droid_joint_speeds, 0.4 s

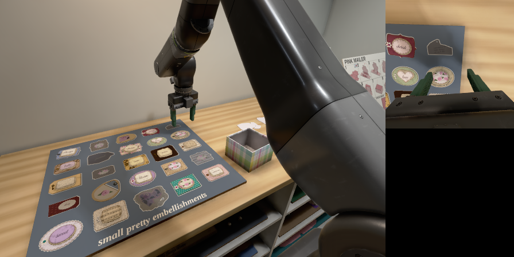R joints 1 57 61 1 57 -7, 704 -74 57, 8 1 -100, 11 -99 0, 77. Torso joints 461. Base. Camera 84 215 403, 77 -41 -49, -48 -88 -1

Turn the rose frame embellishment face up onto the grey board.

[0.50, -0.12, 0.26, 0.20, -0.44, -0.55, 0.30, 0.000, 0.000, 0.000, 0.000]
